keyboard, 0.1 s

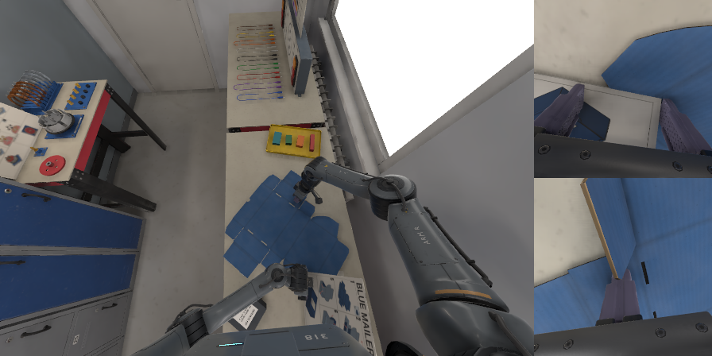R 156 905 255, -18 96 -20, -65 -27 -70, 0. L 161 895 -122, 27 94 -19, 11 16 98, 94. Base. Head -4 67. Camera 924, 0 92 39, 100 0 0

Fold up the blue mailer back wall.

-
